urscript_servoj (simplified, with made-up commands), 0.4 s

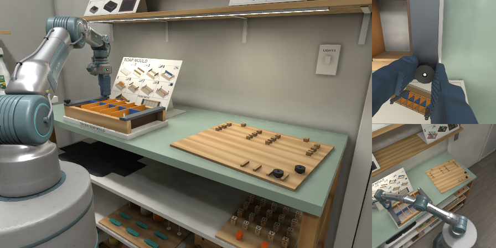R joints -22 53 48 0 79 52, 707 268 96, 0 0 -100, 51 86 0, 25. Torso joints 104. Base. Camera -398 -600 359, 89 34 -30, 35 -94 1
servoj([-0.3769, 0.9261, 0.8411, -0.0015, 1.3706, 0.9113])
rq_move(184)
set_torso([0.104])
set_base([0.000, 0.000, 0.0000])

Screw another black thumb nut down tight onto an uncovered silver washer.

servoj([-0.3622, 0.9377, 0.8177, -0.0038, 1.3837, 1.7889])
rq_move(255)
set_base([0.000, 0.000, 0.0002])
